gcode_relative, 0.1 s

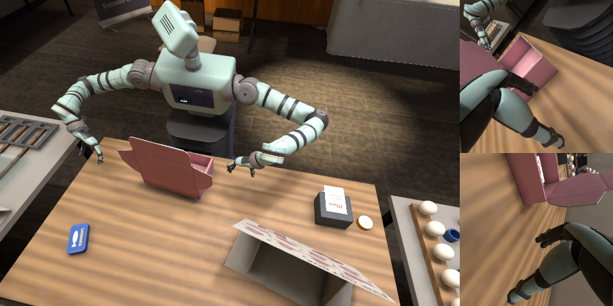R 461 -339 896, 49 -8 -87, 16 99 0, 81, tips 13 -8 104, 18 86 105, 4 86 105. L 402 271 898, -1 0 -100, 11 99 0, 76, tips 13 6 104, 17 -82 106, 4 -84 105. Base. Camera 943 298 1689, -62 -9 -78, -19 98 4

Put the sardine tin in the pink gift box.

T1 G91 G1 X-0.4 Y0.3 Z-10.1
T2 G91 G1 X-0.4 Y-0.7 Z-9.8 A0.0 B0.0 C0.0 S76.6
